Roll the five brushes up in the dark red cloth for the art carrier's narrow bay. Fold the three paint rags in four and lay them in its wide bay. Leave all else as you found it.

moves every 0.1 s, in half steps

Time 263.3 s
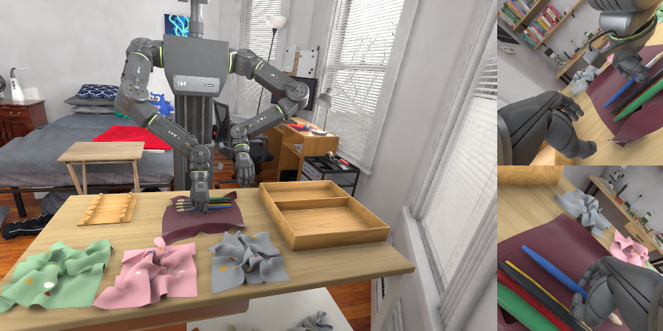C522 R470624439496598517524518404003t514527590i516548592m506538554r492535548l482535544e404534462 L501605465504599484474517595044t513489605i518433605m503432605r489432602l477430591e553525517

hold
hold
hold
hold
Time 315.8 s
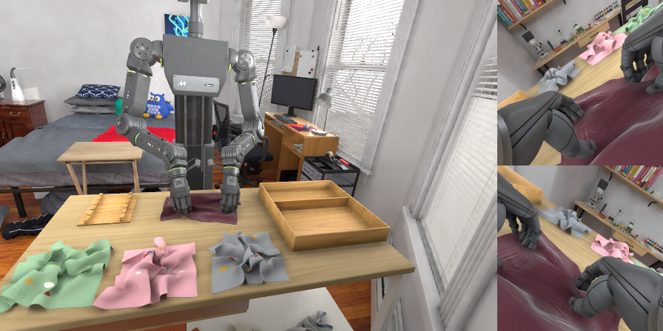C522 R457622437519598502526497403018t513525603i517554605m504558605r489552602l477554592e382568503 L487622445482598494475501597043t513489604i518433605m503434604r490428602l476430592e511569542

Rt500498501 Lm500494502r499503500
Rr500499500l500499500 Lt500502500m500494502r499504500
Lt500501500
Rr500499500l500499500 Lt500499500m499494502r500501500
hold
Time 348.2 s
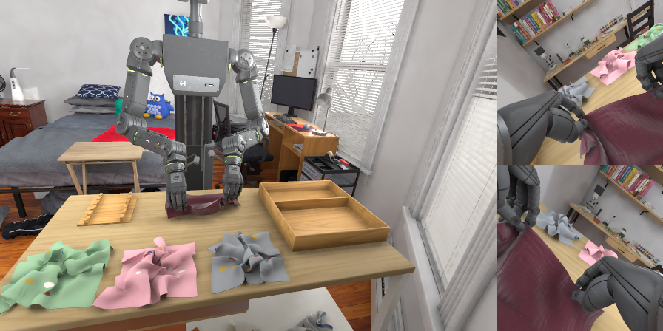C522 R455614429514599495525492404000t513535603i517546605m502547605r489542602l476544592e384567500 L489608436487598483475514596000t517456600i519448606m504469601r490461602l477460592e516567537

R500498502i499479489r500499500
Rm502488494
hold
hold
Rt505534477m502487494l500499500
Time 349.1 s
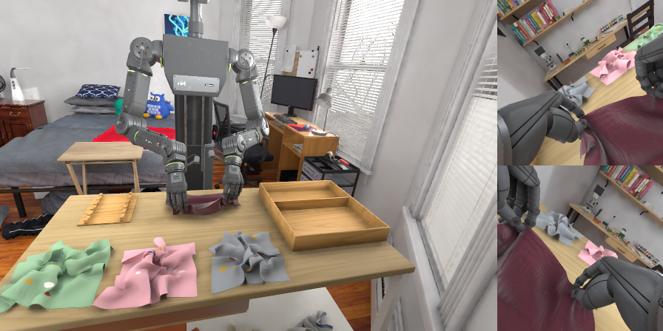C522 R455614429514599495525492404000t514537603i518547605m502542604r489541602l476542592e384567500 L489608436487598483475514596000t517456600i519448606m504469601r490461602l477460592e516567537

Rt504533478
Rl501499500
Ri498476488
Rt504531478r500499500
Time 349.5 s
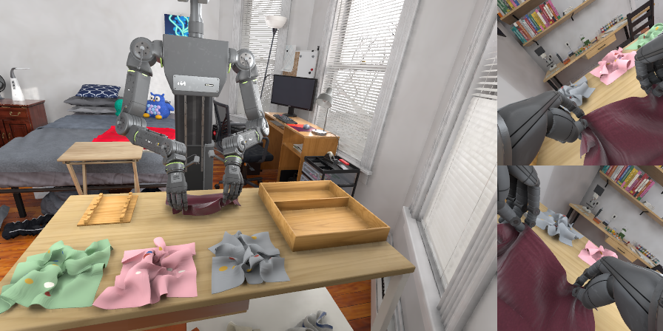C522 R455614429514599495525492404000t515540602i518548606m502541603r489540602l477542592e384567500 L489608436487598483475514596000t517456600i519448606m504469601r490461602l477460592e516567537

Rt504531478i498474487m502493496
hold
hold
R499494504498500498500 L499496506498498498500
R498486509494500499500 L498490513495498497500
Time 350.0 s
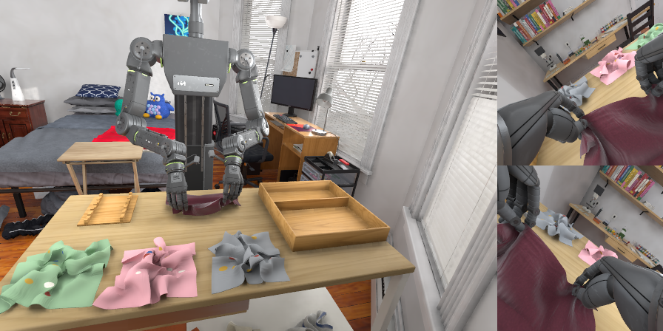C522 R455614429514599495525492404000t515540602i518549606m503541603r489539602l477541592e384567500 L489608436487598483475514596000t517456600i519448606m504469601r490461602l477460592e516567537

R495476515489500498500 L496484521493498495500
R492466522485500497500 L495478529491500494500
R491464526483500495500 L494476536486500492500
R491464528480498493500 L495476540486500490500
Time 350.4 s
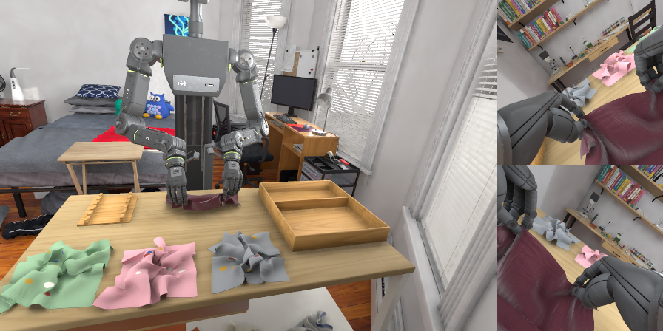C522 R454610431515598488525485404000t515540602i518549606m503541603r489539602l477541592e380568504 L489605439490597478475519595000t517456600i519448606m504469601r490461602l477460592e516568542

R492468532480500493500 L495478540486500490500
R492472534481500495500 L495480540486500492500
R490476536481500497500 L495482540484498493500
R491478538481500497500 L496484542484498493500
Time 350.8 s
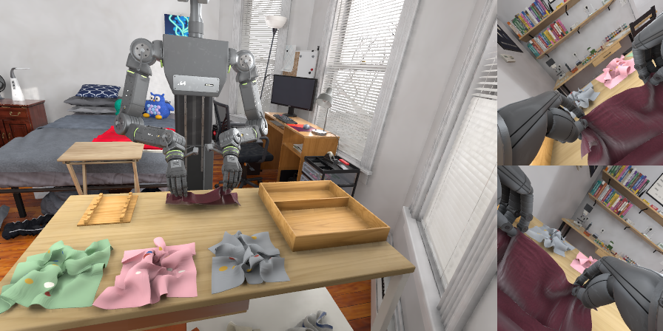C522 R453605436518596478525474407000t515540602i518549606m503541603r489539602l477541592e377569510 L488601445495595470475528593000t517456600i519448606m504469601r490461602l477460592e516569550

R491484540481500497500 L496486543484498491500
R492488542481502497500e482504546 L494488544484498491500
R490494543481502497500 L494494544484498493500
R490498545482502499500 L492498546484498493500
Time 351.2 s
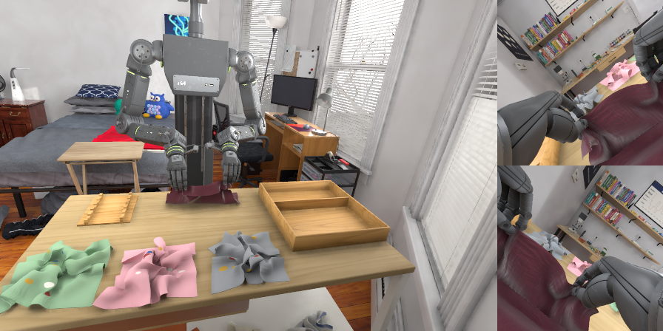C522 R452602442519593468524464410000t515540602i518549606m503541603r489539602l477541592e374570518 L488599452500592461476537590000t517456600i519448606m504469601r490461602l477460592e514570559

R488502547482500499500 L493502548484498491500
R490502547482502499500 L491504549484498491500e484496558
R491502540484502499500 L492504542486498492500e486496547
R494502532488502500500 L492504532491500494500e489496537
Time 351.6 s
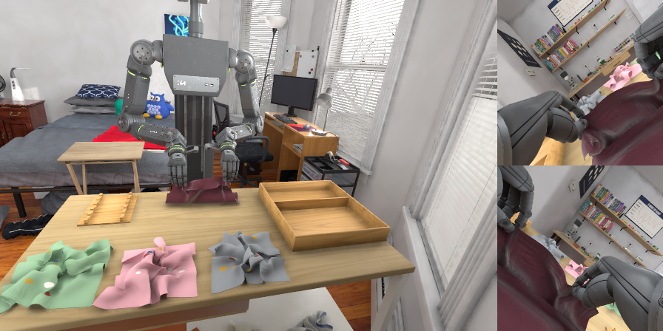C522 R450603449519589458523455414000t515541602i518549606m503541603r489539602l477541592e372570527 L487599459505589454477546586000t517456600i519448606m504469601r490461602l477460592e511569569

R495502519 L495502519
L498502511498500498500
hold
hold
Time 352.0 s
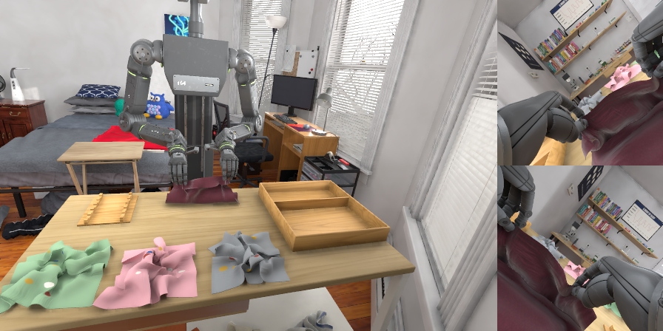C522 R449603451519588456523452415000t515541602i518549606m503541603r489539602l477541592e372570530 L486600462506587452478548585000t517456600i519448606m504469601r490461602l477460592e510569572

hold
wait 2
R497500507498500500500 L499500506498500498500
R496504513496500499500 L498502513
R492508524494500499500 L496508523493500497500
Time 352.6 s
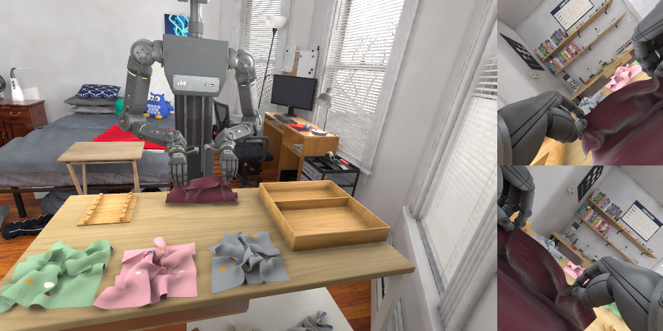C522 R449603452519587455523451416000t515541602i518549606m503541603r489539602l477541592e371570531 L486600462506587451478549584000t517456600i519448606m504469601r490461602l477460592e509569572

R491510530492502499500 L493512530493498497500
R490514534490502500500 L492514534491498496500
R490516534490502500500 L492516536491498496500
R490518532490502500500 L494520534491498496500
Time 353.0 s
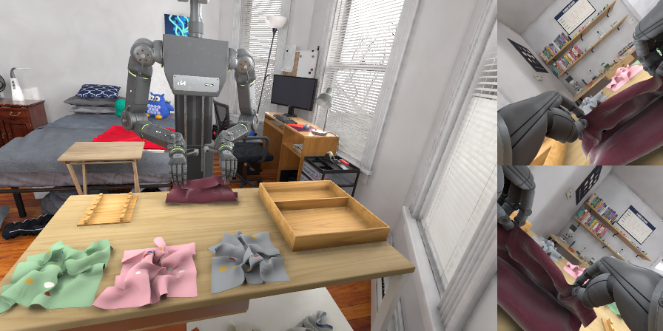C522 R447606457519585450522447418000t515541602i518549606m503541603r489539602l477541592e371570537 L485602468509584447478554582000t517456600i519448606m504469601r490461602l477460592e506568578

R491520530492502499500 L493524530491498496500
R493522530492500499500 L493530528493498495500
R495526527492500499500 L493532526493500495500
R495528525 L493536526495500497500
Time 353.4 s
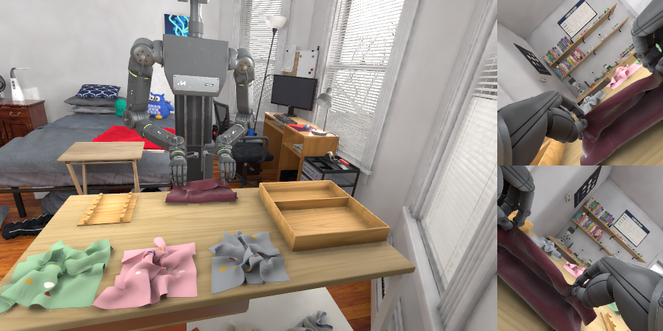C522 R446609461519582446521443421000t515541602i518549606m503541603r489539602l477541592e371569542 L484607472511582443479558579000t517456600i519448606m504469601r490461602l477460592e501567583

R494528523496500499500 L494536521495500497500
R494530521 L495538519
R493534520498500500500 L497540517
R495536517 L497540517
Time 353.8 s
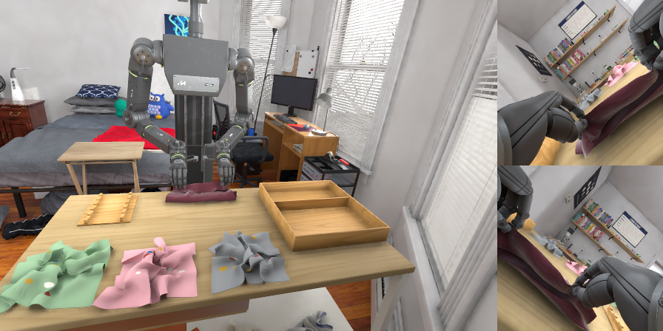C522 R445614465519581445521442422000t515541602i518549606m503541603r489539602l477541592e371568544 L484614475512581442480559578000t517456600i519448606m504469601r490461602l477460592e500567585

R497534515 L499540514
R498530513 L500534510
R498522509 L499526508
R497514507
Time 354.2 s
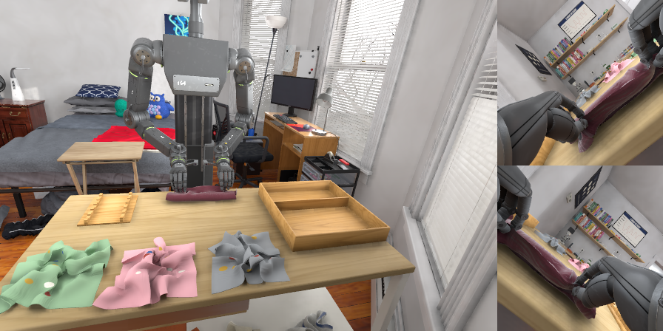C522 R445619467519581444521441422000t515541602i518549606m503541603r489539602l477541592e371568544 L483619477512581442480559578000t517456600i519448606m504469601r490461602l477460592e500567584

hold
hold
hold
L500502500
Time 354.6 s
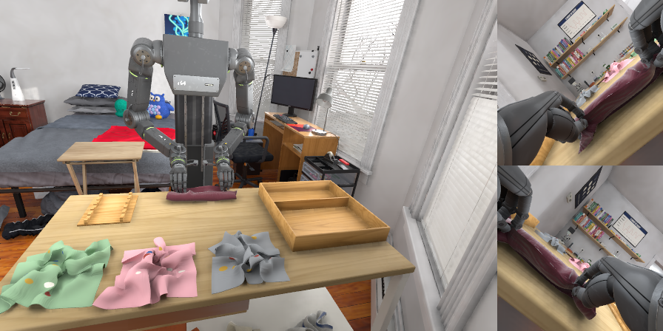C522 R445619467519581445521441422000t515541602i518549606m503541603r489539602l477541592e371568543 L483619477512581442480559578000t517456600i519448606m504469601r490461602l477460592e501567584

hold
hold
R500500502502500502500t503530479 L498502502502500502500
R499500504t502523485i498479490m501497498r500503500l499503500 L497500505t500481488i498520491m500498500r499497500l499497500
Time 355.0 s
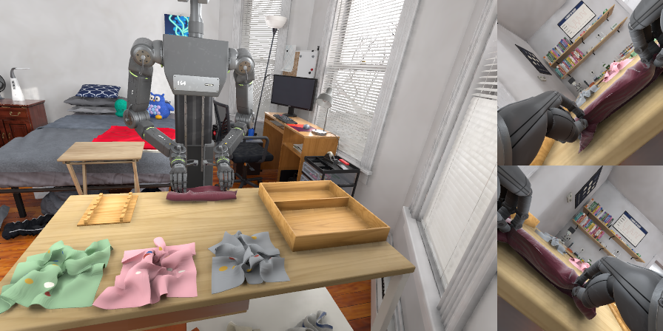C522 R445619467519581445521442421000t515541602i518549606m503541603r489539602l477541592e371568544 L483619477512581443480559578000t517456600i519448606m504469601r490461602l477460592e500567584

R498498509504500501500t499503497i499493496m500507501r500509500l497510501 L498500509505500503500t497501499i498508496m499486503r499491501l497487501
R496498511506500501500t497484502i499506499m500514502r500516500l499517501 L496498511507500503500t495519504i498497499m499475505r499483500l499483500
R496496513509500502500t497479503i499508499m500515502r500512500l500513500 L496496513509500502500t493524505i495495500m499480504r500487500l501487500
R496496513509500502500t497477504i499508500m500517503r501508499 L495494515509500502500t495526505i497494500m499482502r501493499l501492499
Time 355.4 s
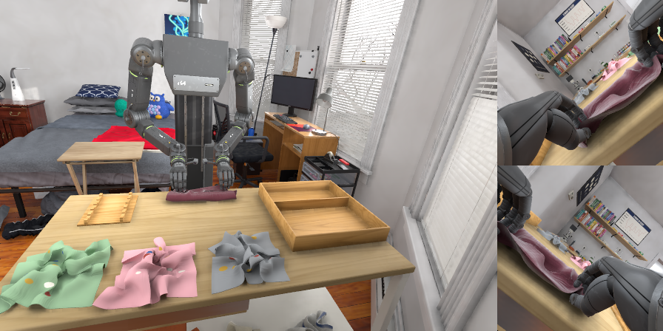C522 R444619469518584448522445419016t513526604i518556605m503554604r489553602l476557592e370568545 L483619479511583446479555581015t513474604i519445605m503447605r489446602l476444592e500566585

R497496515511500502500t499489501i500505500m500508501r500506500l501504499 L497496517511500502500t498511501i498496500m500492500r501495500l501495499
R497498515511500502500t500497500i500501500m500502501r500504500 L495498517511500502500t500502500i499499500m500497500
R497498517513500504500t500501500m500499500 L497498517513500502500r500497500
R497496517513500504500i500499500 L495498517513500504500m500501500
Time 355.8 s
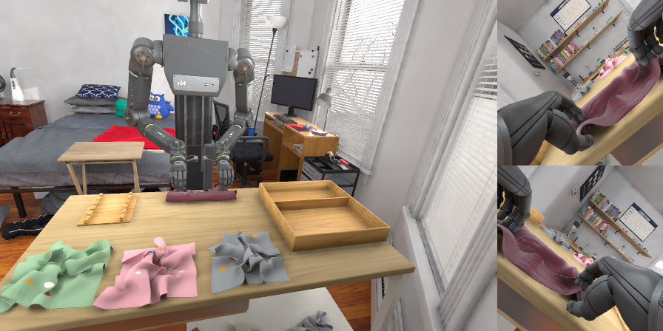C522 R444619472516587453523451416026t512520604i518558605m503558605r489558602l476560592e370567547 L482619482510587451478550584025t513480604i517442605m503442605r490442602l477441592e498565588

R495494519513500504500t500501500m500499500 L495496519513500504500
R493492520513500504500 L493494520513500504500
R494492521513500504500 L493492520515500503500
R494490521515500503500 L491490520515500503500
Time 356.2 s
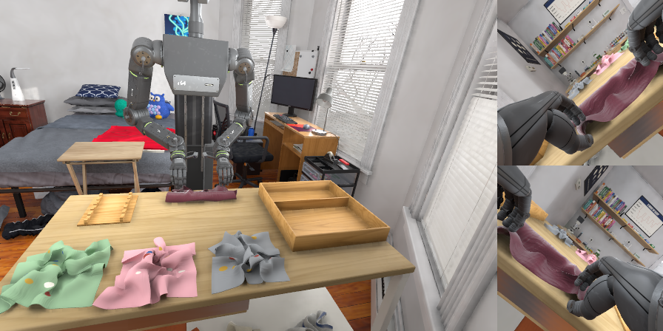C522 R443618475514591460524458413024t513521604i518558605m503558605r489558602l476560592e369566549 L481618485508590458477543588024t513479604i517442605m503442605r490442602l477440592e499564590

R495492519513500504500 L493492520513500504500
R497494515511500502500 L495494515509500502500
L498496509
R499498504
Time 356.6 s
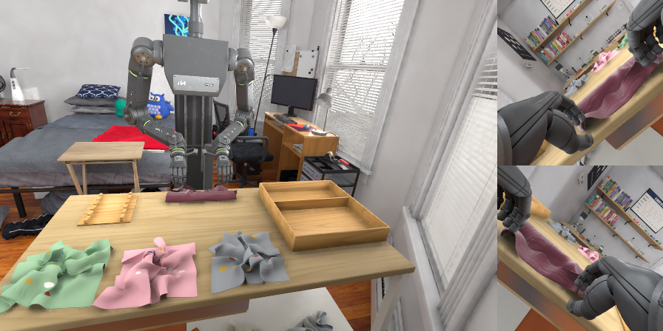C522 R442617478513593465524463410024t513521604i518558605m503558605r489558602l476560592e367566550 L480617488507592463476538589024t513479604i517442605m503442605r490442602l477440592e500563591

hold
hold
hold
hold
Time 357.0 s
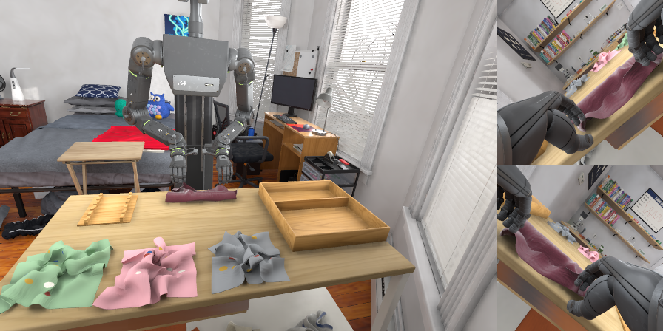C522 R442617478513593465524463410024t513521604i518558605m503558605r489558602l476560592e367565550 L480617488507593463476538590024t513479604i517442605m503442605r490442602l477440592e500563591

hold
hold
L502500498
hold
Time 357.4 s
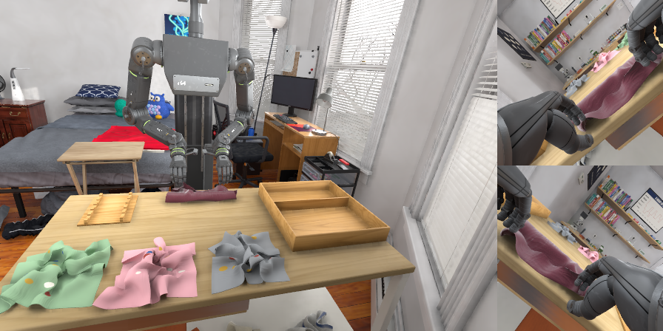C522 R442617478513593465524463410024t513521604i518558605m503558605r489558602l476560592e367565550 L480617488507592463476538589024t513479604i517442605m503442605r490442602l477440592e500563591

hold
L500500500
hold
hold
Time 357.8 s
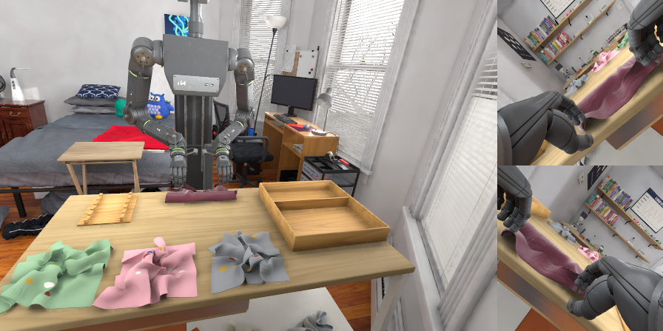C522 R442617478513593465524463410024t513521604i518558605m503558605r489558602l476560592e367565550 L480617487507592463476538589024t513479604i517442605m503442605r490442602l477440592e500563591

hold
hold
hold
hold
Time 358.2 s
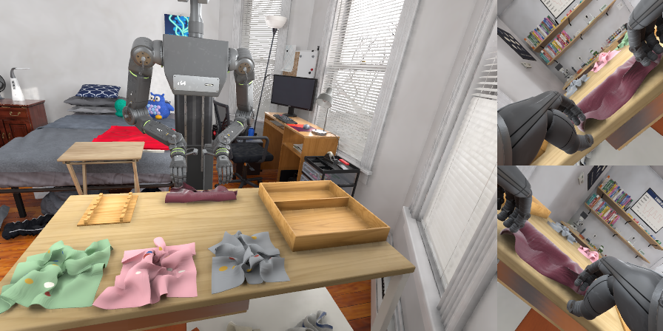C522 R442617478513593465524463410024t513521604i518558605m503558605r489558602l476560592e367565550 L480617488507592463476538589024t513479604i517442605m503442605r490442602l477440592e500563591

hold
hold
hold
hold
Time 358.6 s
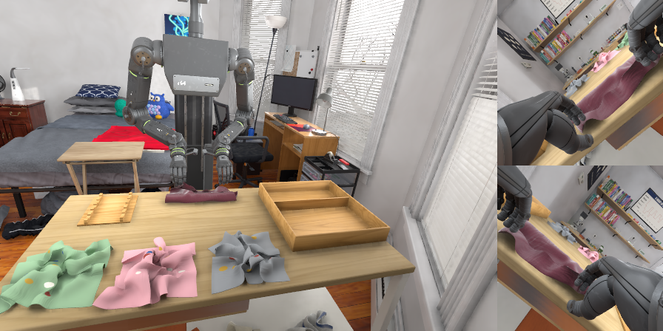C522 R442617478513593465524463410024t513521604i518558605m503558605r489558602l476560592e367565550 L480617488507592463476538589024t513479604i517442605m503442605r490442602l477440592e500563591

hold
hold
hold
hold
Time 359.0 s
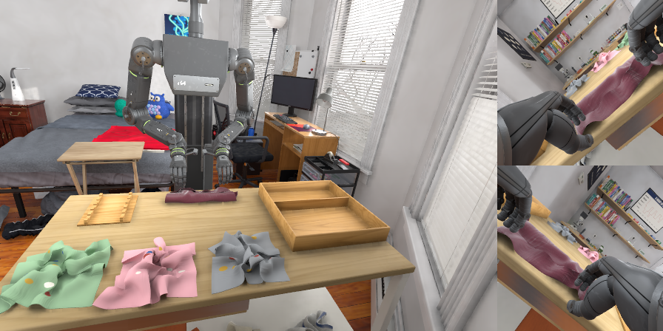C522 R442617478513593465524463410024t513521604i518558605m503558605r489558602l476560592e367565550 L480617488507592463476538589024t513479604i517442605m503442605r490442602l477440592e500563591

hold
Ri500501500m500501500r500501500l500501500 Lr500499500l500499500
R497494496t500494500i500506500m500506500r500506500l500506500 L499494496502500500500t500506500i500494500m500494500r500494500l500494500
R495488493 L499488492504500499500t500511500i500488500m500489500r500489500l501490500
R491478485502500502500 L497478484506498501500t500516500i500484500m500484500r500487500l500485500
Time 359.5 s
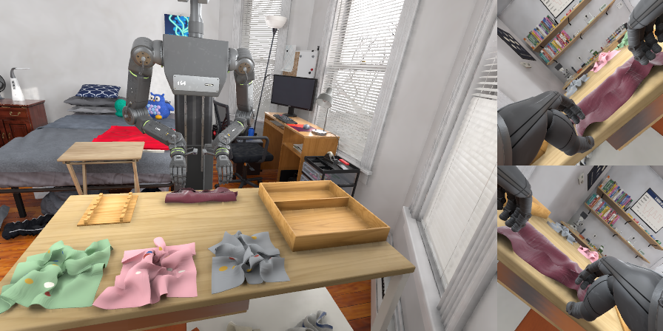C522 R442616477513593465524463410033t512517604i518562605m503562605r489562602l476564592e367565550 L480616487507593463476537590034t513484605i517437606m503437605r490437602l477435592e501564591

R486472478 L496472478508498501500t500513500i500487500m500487500r500487500l500488499
R483468473 L495472471510498500500l500493499
R480468469 L494474467510500500500t500504500
R477470466502500502500 L491482463513500502500
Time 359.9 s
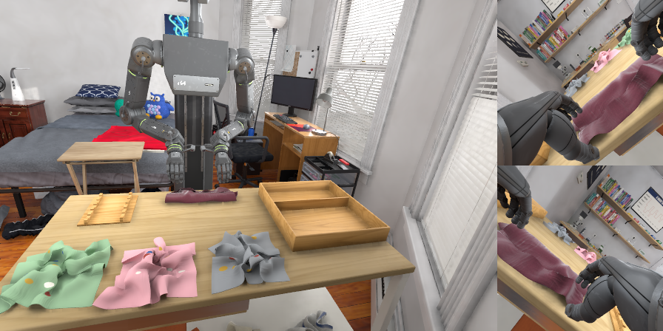C522 R439612473513593466524464410036t512515604i518564605m503564605r489564602l476565592e364565548 L479612483507595468475533591060t513497605i517424606m503424605r490424602l477423591e501566586

R475472464 L489488461513500502500
R470474459500502502500 L488492456514500501500
R467476453501502504500e472496460 L483494450517500503500e491522432
R462478450e472496456 L480494447517500503500e499522421
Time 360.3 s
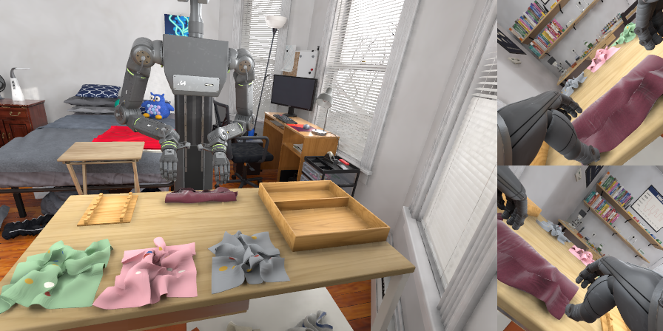C522 R435607467511594467524465409036t512515604i518564605m503564605r489564602l476565592e360565543 L477611476506597476475525594061t513498605i517424606m503424605r490424602l477423591e500569578

R463478446501502504500e471494453 L478494445517500503500e510520413
R463480446501502504500 L478496449517500503500e516516412
R467480445 L479496453517500503500e516510414
R471480444502500502500 L480500457517500505500e506506422
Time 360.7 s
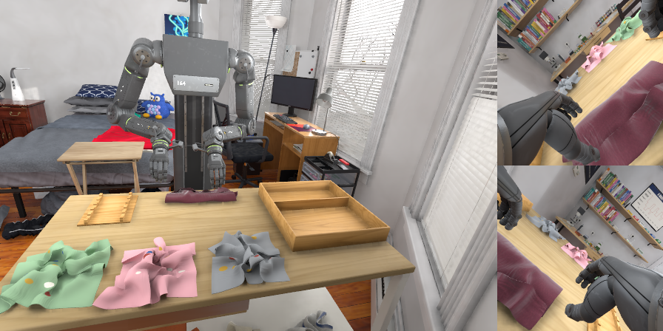C522 R429604458509594468524466409036t512515604i518564605m503564605r489564602l476565592e356564535 L474610468504599485475515596061t513498605i517424606m503424605r490424602l477423591e502572564

R473482442502500502500 L480502459515500505500
R474482438505500503500 L479508463515500503500
R475482433507500503500 L479510465513500504500
R479482431509500502500 L483514473511500504500
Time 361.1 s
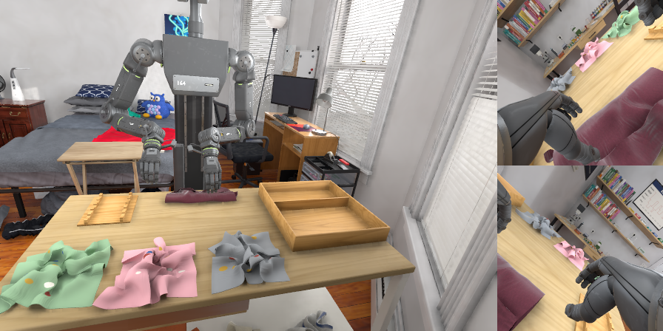C522 R424601448508595470525469408036t512515604i518564605m503564605r489564602l476565592e353563526 L470612461502600494474506596061t513498605i517424606m503424605r490424602l477423591e500572553

R481482432509500502500 L488516480509500502500
R484484438509500502500 L494522489507500503500
R486484446509500502500 L497526496
R490488457 L498528500504500501500
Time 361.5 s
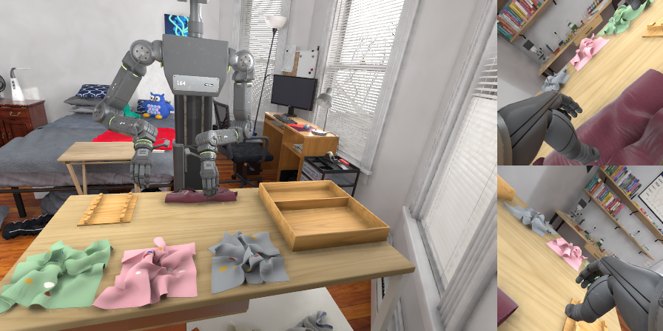C522 R421599437507597475525474407036t512515604i518564605m503564605r489564602l476565592e352561516 L468615459501600499474501597061t513498605i517424606m503424605r490424602l477423591e498572549

R493490471504500501500 L498524500
R495494485 L500516502
L500508502
R500498500
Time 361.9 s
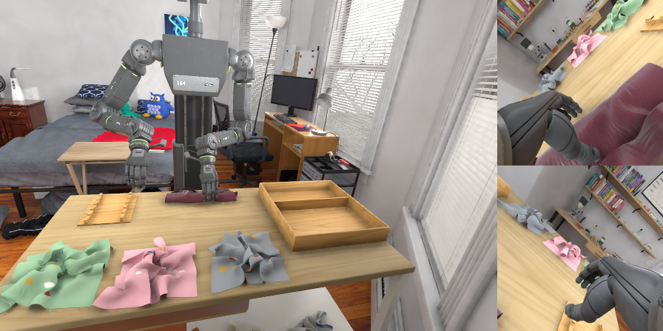C522 R420598433506597477525476406036t512515604i518564605m503564605r489564602l476565592e352560512 L468618459501600500474500597061t513498605i517424606m503424605r490424602l477423591e497572549

hold
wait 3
R503498504 L500498502
hold
hold
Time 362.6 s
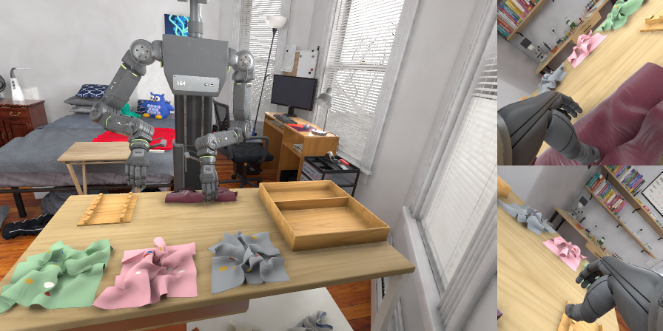C522 R420598433506597477525476406036t512515604i518564605m503564605r489564602l476565592e352560512 L468618459501600500474500597061t513498605i517424606m503424605r490424602l477423591e497572549

L501498504
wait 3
L500502502t500503500i500496500m500496500r500496500l500497499
L500506502t500509500i500491500m500491500r500491500l500493497
L501510504r500491500l500493497
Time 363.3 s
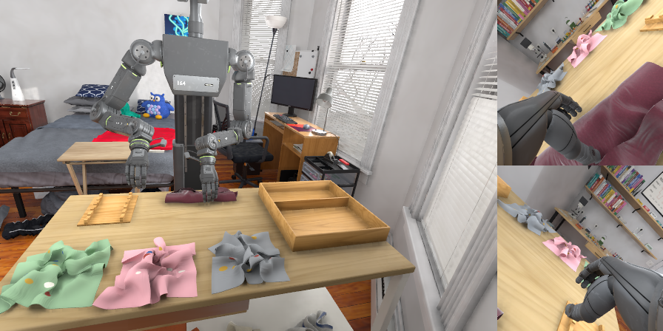C522 R420598433506597477525476406036t512515604i518564605m503564605r489564602l476565592e352560512 L468619459501600500474500597069t512502605i517419606m503420606r490420602l477420590e497572549

L501510506
L499510506i500499500l500498499
L499508508m500499500
L499506508
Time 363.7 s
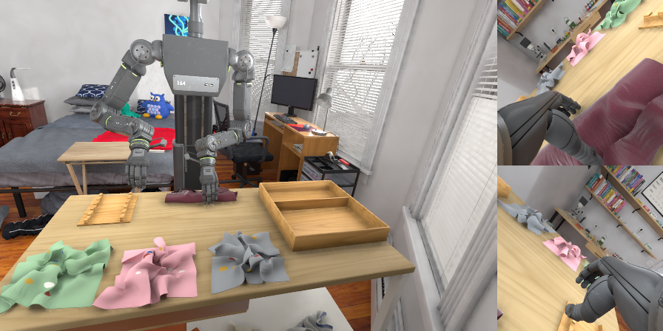C522 R420598433506597477525476406036t512515604i518564605m503564605r489564602l476565592e352560512 L468621459501600500474500597079t513507604i517415605m503415606r489414602l477415587e497572550

L499504508
hold
hold
L500500502
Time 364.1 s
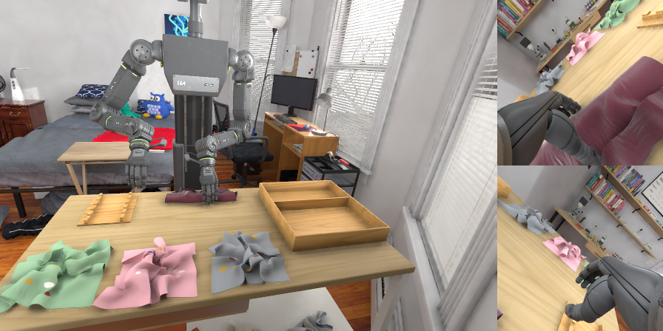C522 R420598433506597477525476406036t512515604i518564605m503564605r489564602l476565592e352560512 L468621460501600500474500597079t512507604i517415605m503415606r489414602l477415587e497572550

hold
hold
L500502502t500494500i500503500m500505500r500505500l500504502
L502502500498500500500t500489500i500509500m500510500r500510500l500509504
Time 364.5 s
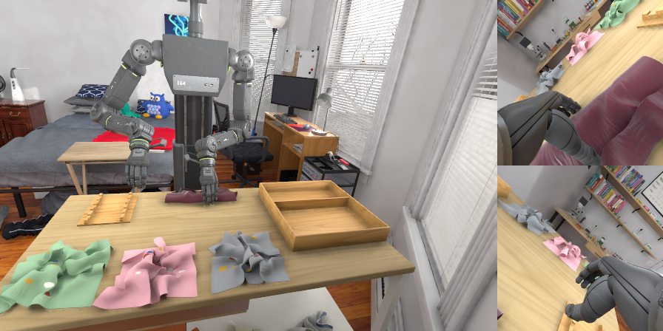C522 R420598433506597477525476406036t512515604i518564605m503564605r489564602l476565592e352560512 L468621460501600500474500597077t513505605i517416606m503416606r490415602l477416588e497572550

Lt500489500i500510500m500511500r500511500l500510504
Lt500490500i500510500m500511500r500511500l500510502
L500500502t500489500i500510500m500512500r500511500l500511501
Lt500488500i500510500m500512500r500511500l500512500
